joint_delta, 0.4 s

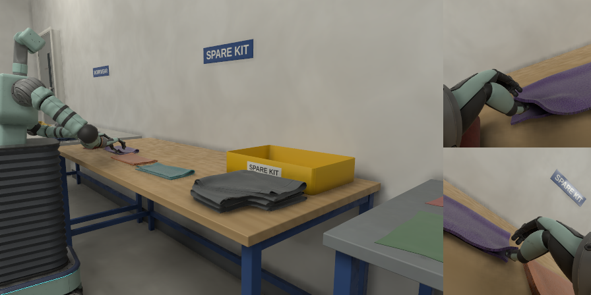R joints 47 34 -76 105 -8 -84 132, 507 -37 34, 60 22 -77, 79 -6 61, 21, tips 13 23 104, 18 56 105, 4 56 105. L joints 12 45 -34 114 -7 -49 109, 501 207 34, 53 -36 -76, -84 -31 -44, 24, tips 13 -21 104, 18 -58 105, 4 -57 105. Torso joints 252. Base. Camera -74 -1925 349, 56 81 -16, 82 -57 0

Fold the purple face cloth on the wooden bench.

R497499500501498498500501t500500500i500500500m500500500 L499503499504505499498499t500501500i500499500m500499500 B500500500
